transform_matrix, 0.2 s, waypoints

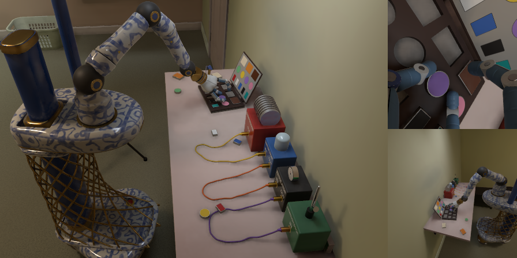R 554 390 40, 68 27 -68, 64 -68 37, 48, tips 0 -32 147, 27 16 146, -27 16 147. Base. Camera 573 -1028 1002, -9 76 -65, 99 12 0
matrix: 0.360 0.636 0.683 0.554 0.688 -0.675 0.266 0.390 0.630 0.374 -0.681 0.040; gripper: 0.048; thumb: 0.000 -0.032 0.147; index: 0.027 0.016 0.146; middle: -0.027 0.016 0.147
base: 0.000 0.000 0.000

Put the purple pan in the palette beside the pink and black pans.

matrix: 0.360 0.636 0.682 0.554 0.688 -0.675 0.266 0.390 0.630 0.374 -0.681 0.043; gripper: 0.053; thumb: 0.000 -0.036 0.147; index: 0.029 0.017 0.146; middle: -0.030 0.017 0.147
